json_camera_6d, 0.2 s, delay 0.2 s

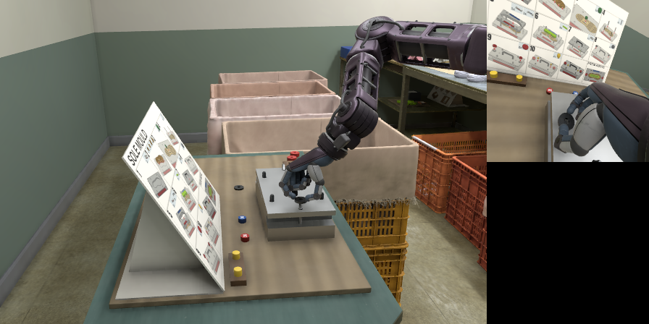R 116 80 927, -8 99 8, -90 -10 43, 11, tips 14 22 91, 15 54 92, 5 36 57, -8 35 51, -18 34 46. Base. Camera 483, -2 -94 -34
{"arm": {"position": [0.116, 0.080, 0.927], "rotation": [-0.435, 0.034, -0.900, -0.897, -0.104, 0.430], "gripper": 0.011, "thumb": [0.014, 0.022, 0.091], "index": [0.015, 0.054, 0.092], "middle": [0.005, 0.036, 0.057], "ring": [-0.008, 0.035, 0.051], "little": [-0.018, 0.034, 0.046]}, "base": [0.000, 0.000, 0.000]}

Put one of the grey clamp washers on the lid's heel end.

{"arm": {"position": [0.117, 0.087, 0.930], "rotation": [-0.435, 0.034, -0.900, -0.897, -0.104, 0.430], "gripper": 0.000, "thumb": [0.014, 0.024, 0.090], "index": [0.015, 0.051, 0.090], "middle": [0.005, 0.036, 0.058], "ring": [-0.008, 0.035, 0.051], "little": [-0.018, 0.034, 0.046]}, "base": [0.000, 0.000, 0.000]}
